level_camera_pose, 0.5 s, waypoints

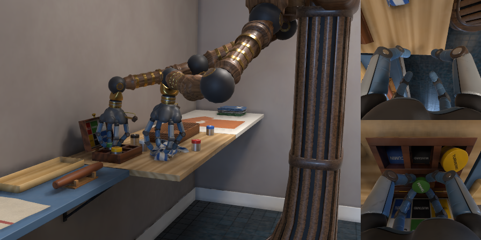R -319 434 1989, -11 99 5, -92 -8 -39, 43, tips 0 -31 178, 32 -1 177, 1 31 178, -31 0 177. L -68 383 1734, -11 99 5, 92 9 39, 79, tips 0 50 179, 50 0 179, 0 -49 179, -49 0 179. Base. Camera 494, 0 16 99, 100 -1 0
R420609747489599505408492461043t500500500i500500500m500500500r500500500 L483596684489599505592509539079t500500500i500500500m500500500r500500500 B500500500

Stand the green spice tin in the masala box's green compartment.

R420608747489599505408491461050t500496500i504500500m500504500r496500500 L483596684489599505592509539080i499500500
